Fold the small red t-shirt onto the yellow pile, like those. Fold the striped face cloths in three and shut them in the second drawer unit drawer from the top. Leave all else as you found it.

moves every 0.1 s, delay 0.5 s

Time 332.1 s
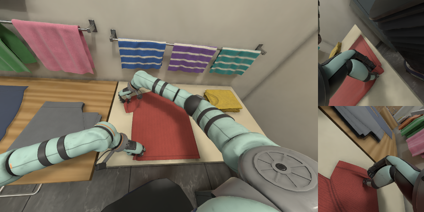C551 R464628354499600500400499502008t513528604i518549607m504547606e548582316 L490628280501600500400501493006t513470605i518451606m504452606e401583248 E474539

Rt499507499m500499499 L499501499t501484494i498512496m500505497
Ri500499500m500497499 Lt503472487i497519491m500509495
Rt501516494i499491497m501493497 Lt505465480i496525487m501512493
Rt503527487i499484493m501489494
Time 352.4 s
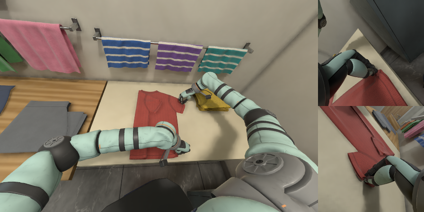C551 R553629361500600500400500493000t513532605i518541605m504540605e605577299 L538629283500600500400500493000t511460603i518463604m504462604e443582267 E474539

R493483498501500497500i496478488 L497492499501500497500m502511494
R490479498501500495500 L496491498501500497500
R488479498500500494500 L495491498500500496500
R487480498500500494500 L495491498500500496500
R486481498500500494500 L494492499500500496500
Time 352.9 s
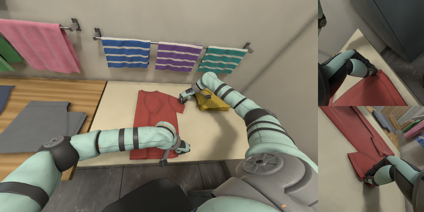C551 R553628360501600500400501493000t513532605i518541605m504540605e605576299 L537628283500600500400500493000t511459603i518463604m503462604e443581267 E474539

R484482498501500494500 L494493498500500496500
R483483497501500494500 L494494498501500495500
R482484497500500494500 L494494498501501495500t501504502i500496502m500496501
R481485497500500494500 L493494499500500496500
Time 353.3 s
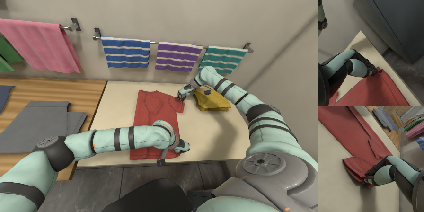C551 R549620360509600500401509493000t513532605i519541605m504540605e604571302 L536625283506600501400506493000t511459603i518463604m503462605e439582266 E474539

R481486498501500493500 L493495498500500496500t501504501i501496502
R480487498501500493500 L493496498500500496500t501500499i501501500m500499500
R479488497500500494500 L493496498500500496500t500502500i501501500m500499500
R479489497500500494500 L492497498500500496500t500504500i500499500m499498500
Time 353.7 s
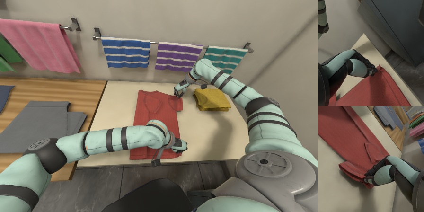C551 R542613360519598501402519494000t513532605i519541605m504540605e600567307 L534622283513599501401513494000t511459603i518462604m503462605e434584264 E474539

R478491497501500494500 L492497498500500496500i500499500
R478494497501500493500 L492498498501500496500t499503500
R478498497501500493500 L492499498501500496500t500501500i501499500m500499501
R477502497501500493500 L492499499500500495500t500500499
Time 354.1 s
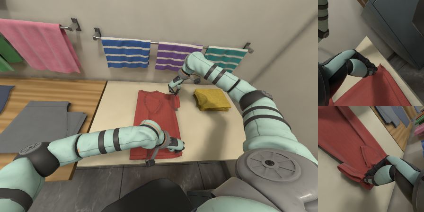C551 R534607359529596502404529494000t512532605i519541605m504540605e594564312 L531621283519598501402519494000t511460603i519458605m503459605e430585262 E474539

R478505497501500493500 L492500499500500495500
R479508497501499493500 L492501498501500496500
R480509497501500494500 L493501498501500496500t499500500
R480510497501500494500 L493501498500500496500t499500500i501497501m499499501
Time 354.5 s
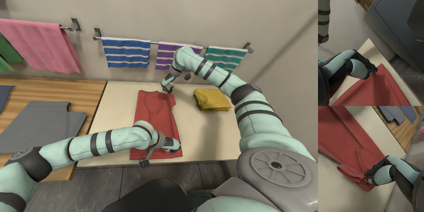C551 R525605358538592502408538494000t512532605i519541605m504540605e584562317 L528620282525597502403525494000t511461602i519460605m502459605e425588259 E474539

R481511497501500493500 L492501498500500496500
R481512497501500493500 L492502498500500495500
R482513497501500494500 L493502498500500495500t499501500i501498501
R483514497501500494500 L493503498501500496500
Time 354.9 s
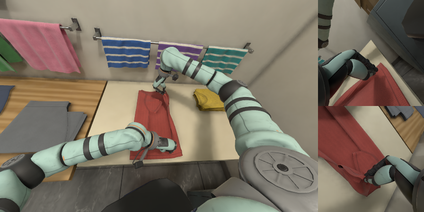C551 R516608358548588503413548494000t512533605i519541605m504540605e574564320 L525621282531595503405531494000t511461602i519461604m503459605e421591255 E474539

R485515498501500494500 L493504498501500496500
R486516497501500495500 L493504499500500496500m500499500
R487515497501499495500 L494504499500500497500
R491512498501499496500 L496503498500500498500
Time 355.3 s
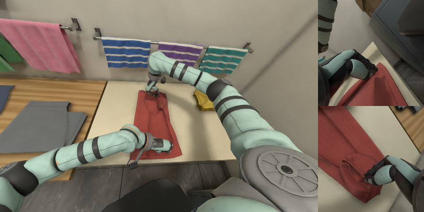C551 R508614357557582504418557495000t512533605i519541605m504540605e562566322 L522622282538593503408538494000t511461602i520460605m502459606e417594251 E474539

R494507498501500498500 L497502498500500498500
R498503498500500499500
Lt499500500
R500498499
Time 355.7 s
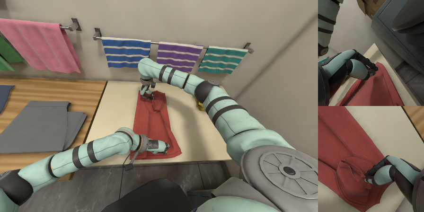C551 R501621357564577504424564495000t512533605i519541605m504540605e552569321 L519624282543590503410544494000t511461602i520459605m502459605e415597247 E474539

Li499501500
hold
L501498499t498501500i499500500
R499498499 L502495499500500502500t498509502i501494502m500493501
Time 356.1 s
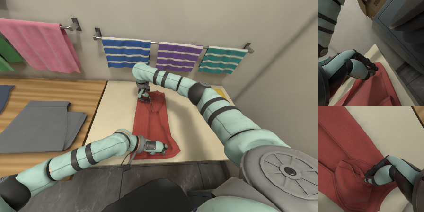C551 R499625357567574504426567495000t512533605i519541605m504540605e549570321 L518625282545589503411546494000t511461602i520458605m502458605e415598245 E474539

R498498499 L504491499500500505500t498522503i501481503m499484502
R496497499 L507487499500500507500t499528502i502473502m499475502
R496497499 L510485499499500509500i501479500m500484500
R496497498501501500500 L512485499499500510500t501512499i499487498m502488498
R495497498 L514487499499500511500t502504499i498494497m502495498
R495497498 L515490499499501511500t502501500i498497498
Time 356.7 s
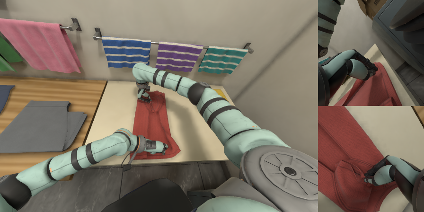C551 R499625357567574504426567495000t512533605i519541605m504540605e549570321 L519624282544590503411544494000t510462602i520458606m502457606e415597246 E474539

R496498498 L515492500500501510500
R496498499 L517493500500500511500t501500501
R496498499 L518494500500500511500i499500500
R497498498 L518495500499500510500
